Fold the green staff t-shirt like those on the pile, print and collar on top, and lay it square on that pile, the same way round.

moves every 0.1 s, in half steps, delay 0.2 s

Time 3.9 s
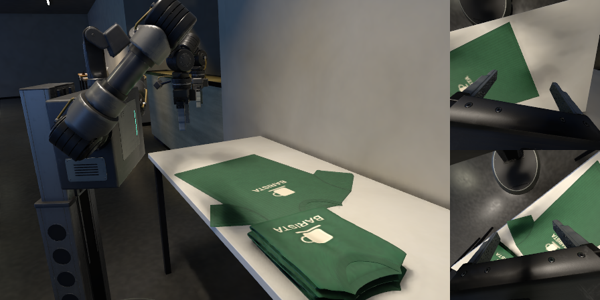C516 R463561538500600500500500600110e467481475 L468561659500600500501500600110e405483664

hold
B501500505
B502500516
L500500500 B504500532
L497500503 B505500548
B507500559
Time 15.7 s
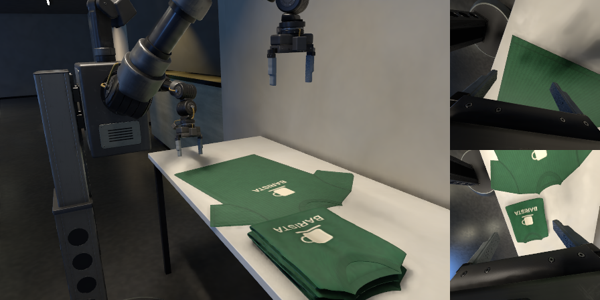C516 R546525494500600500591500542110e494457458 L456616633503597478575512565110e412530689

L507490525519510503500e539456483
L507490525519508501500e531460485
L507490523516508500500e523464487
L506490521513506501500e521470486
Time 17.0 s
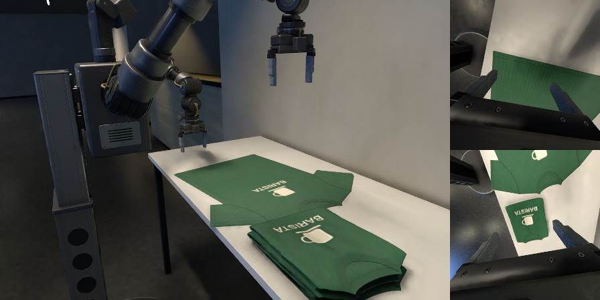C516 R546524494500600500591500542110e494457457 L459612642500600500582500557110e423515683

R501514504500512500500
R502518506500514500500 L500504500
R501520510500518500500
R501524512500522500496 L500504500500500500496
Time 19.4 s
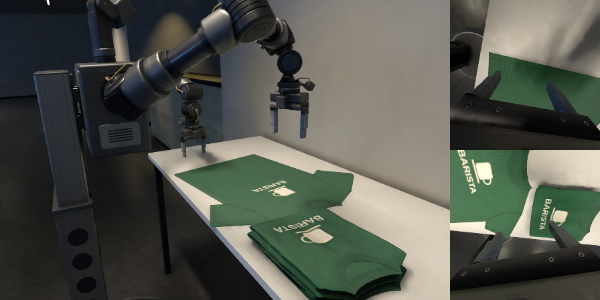C516 R547567508500600500566500425090e515483458 L459619643500600500582500557090e425520683

R500542508500538500500 L499506498
R500544508499536498496 L500506500499500498496
R500546508499536498500 L500508500
R500544508500536500500 L500506500500500500500
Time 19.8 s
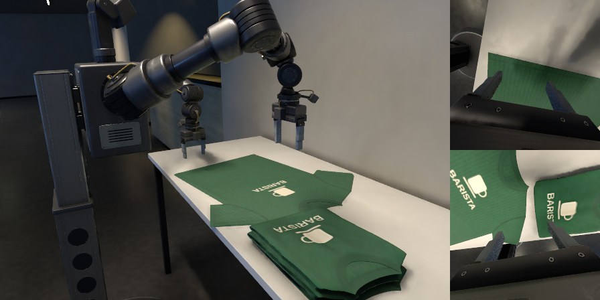C516 R547576510500600500543500410086e519489459 L459620642500600500582500557086e425521683

R502544508500536500500 L500506500
R502544506500536500497 L500506500500500500497
R500546506502536499500 L500508500
R500544506502536499500e510526506 L498506501
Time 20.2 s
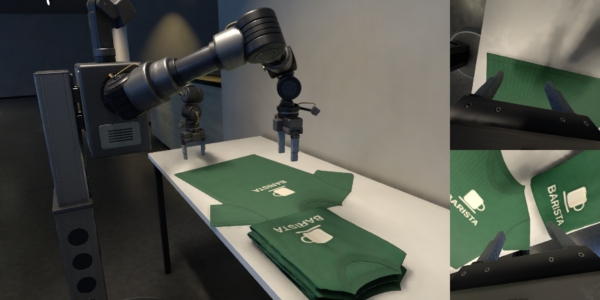C516 R547586512500600499518499402083e522495461 L459621642500600500582500557083e425523683

R499544504500536500500 L498506501
R499544504500536500496 L500506500500500500496
R500546506500536500500 L500508500
R501546504500538500500 L500508500
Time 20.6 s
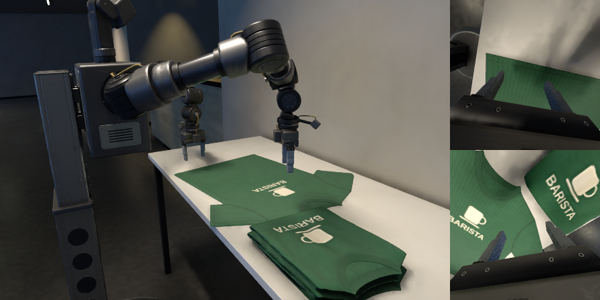C516 R547595513500600500492500400079e524501462 L459623643500600500582500557079e425524683

R501546502500538500500 L500506500
R501546502499536498497 L500506500500500500497
R501546504499536498500 L500506500
R501546504500536500500 L500506500
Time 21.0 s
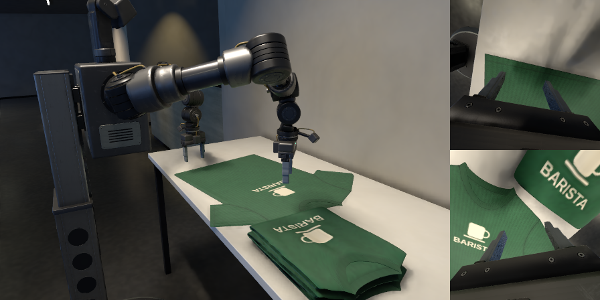C516 R547605514500600500465500406076e526509464 L459624643500600500582500557076e425525683

R499548504500536500500 L500506500
R499548502500536500496 L500508500500500500496
R500544500500534500500e505528509 L499508498
R500540500500530500500 L499506498
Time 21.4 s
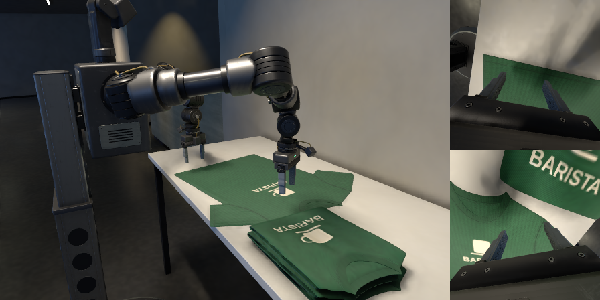C516 R547615515500600499442499418072e528516465 L459626643500600500582500557072e426526683

R500534500500526500500 L500504500
R500530500500524500500 L500504500
R500526500501520498500 L500504500
R500522500501518498500
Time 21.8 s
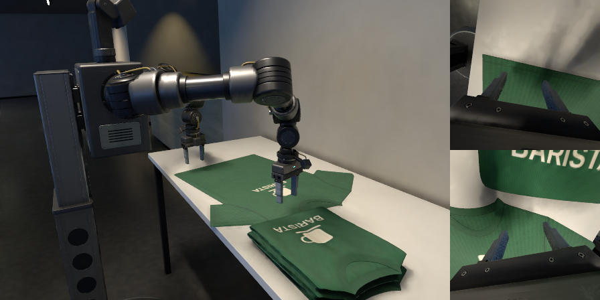C516 R547623515500600499426499433072e529522467 L459627643500600500582500557072e426527683

R500516500500514500500
R500512500500510500500 L498502501
hold
R500502500 L500500500
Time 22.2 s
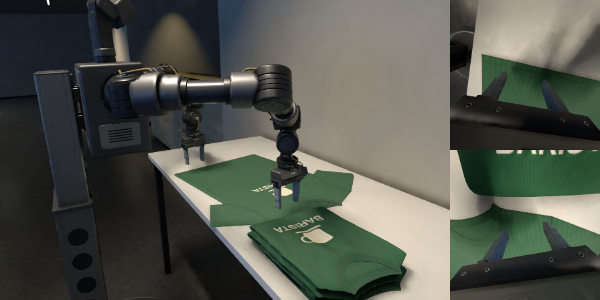C516 R548627515500600499418500442072e529525467 L459628642500600500582500557072e426527683

hold
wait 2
R498502501 L500502500
R498506501 L500508500
R498510501 L498512501
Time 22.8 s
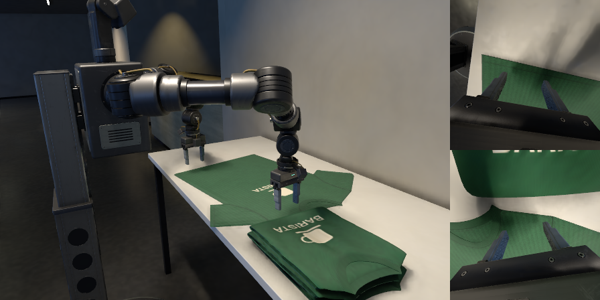C516 R548628515500600500418500443072e529525467 L459628642500600500582500557072e426527683

R500512500 L498512501
R500512500501500502500 L500510500
R500512500 L500510500
R501512502 L500512500
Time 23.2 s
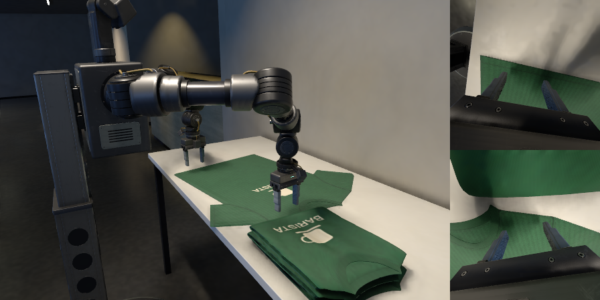C516 R547630515500600500418500443072e529527467 L459630643500600500582500557072e426529683

R499512502 L500512500
R498512501 L499512498e504502499
R500512500 L499512498
R500510500 L500512500
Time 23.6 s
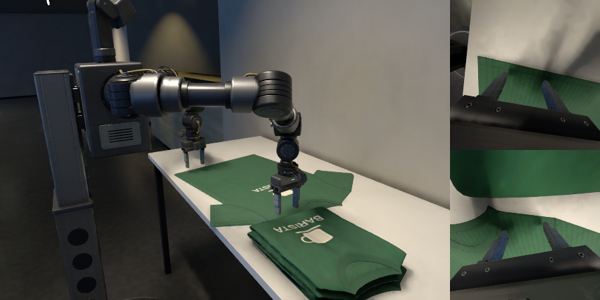C516 R547632515500600500418500443072e529529468 L459632643500600500582500557072e427530682

R500510500 L500512500
R500512500 L500510500
R500512500 L500510500
R499512498 L500512500
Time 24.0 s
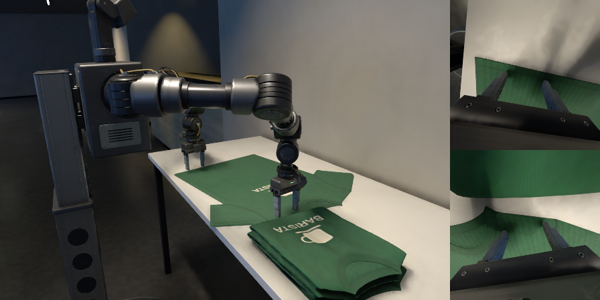C516 R547635515500600500418500443072e529530469 L459635642500600500582500557072e427532682

R499510498 L498512501
R500510500 L498510501
R501508502 L500508500
R500510500 L500508500
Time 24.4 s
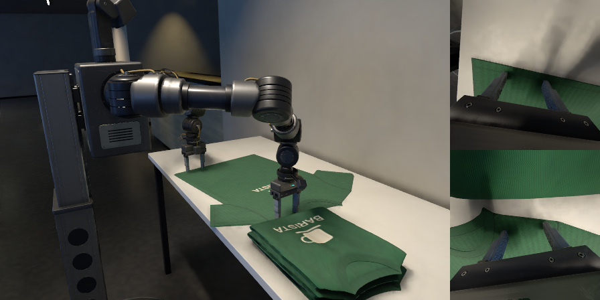C516 R547637515499600500418499443072e529532469 L459637642500600500582500557072e427534682

R500510500500500500497 L500510500500500500497
R500500500 L500500500500500500508
hold
hold
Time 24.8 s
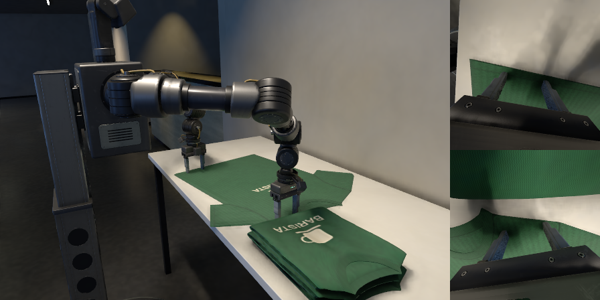C516 R547638515500600500418500443072e529533469 L459638642500600500582500557070e427534681

hold
hold
hold
hold
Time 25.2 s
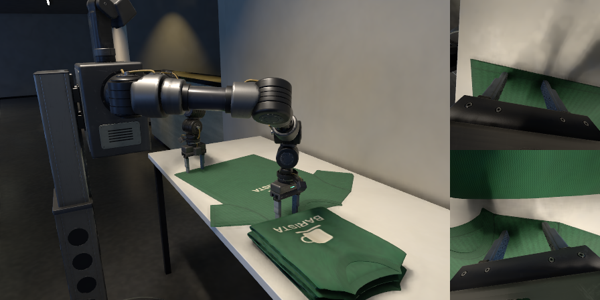C516 R547638515500600500418500443069e529533469 L459638642500600500582500557070e427534682

hold
R499504498 L500502500
L500504500
hold
R500506500 L500504500
hold
R499506498498500501494 L500506500500500500493
hold
L500504500
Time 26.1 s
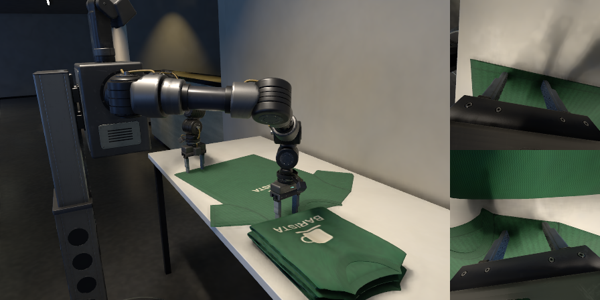C516 R547638515500600500418500443069e529533469 L459638642500600500582500557070e427534682

hold
hold
hold
R500506500500500500493 L500506500500500500493
hold
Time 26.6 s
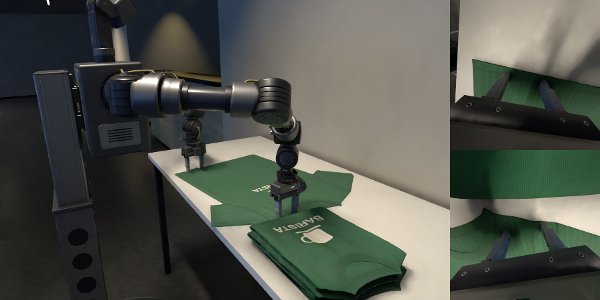C516 R547638515500600500418500443064e529533469 L459638642500600500582500557063e427534682

R498506499499500502497 L501504502500500500497
hold
R500506500500500500495 L502506501500500500495
R499506498500500500500
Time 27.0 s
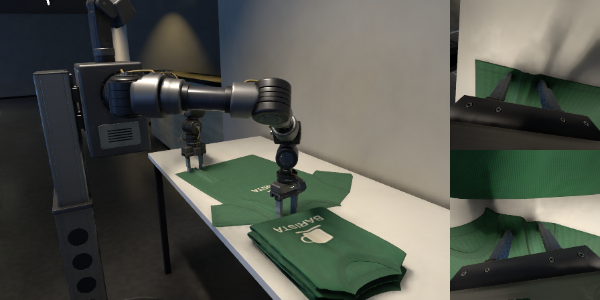C516 R547638515500600500418500443054e529533469 L459638642500600500582500557054e427534682

R499506498499500502497 L500506500500500500497
R499506498499500502490
R500506500500500500495 L500504500500500500495
hold
